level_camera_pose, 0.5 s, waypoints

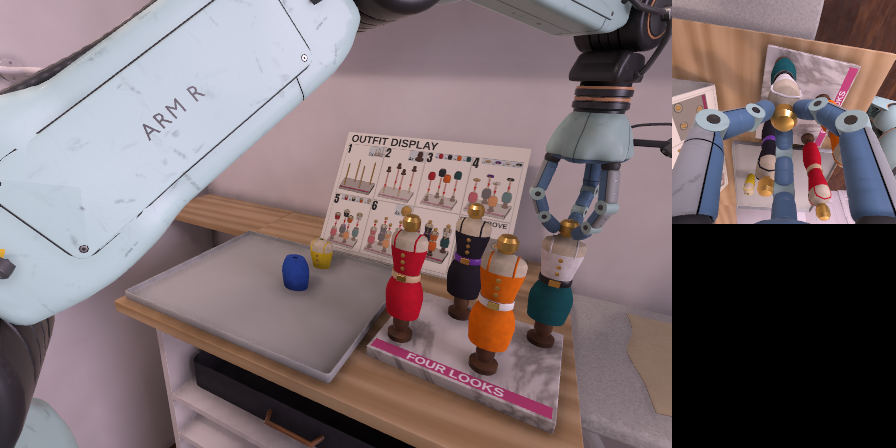R 325 175 482, 0 100 -1, -76 -1 -64, 20, tips 0 -18 146, 16 9 147, -14 8 146. Base. Camera 385, 1 36 93, 100 -3 0
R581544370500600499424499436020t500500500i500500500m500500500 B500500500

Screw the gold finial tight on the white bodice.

R581543370500600499424500435030t500495501i504502500m494503500
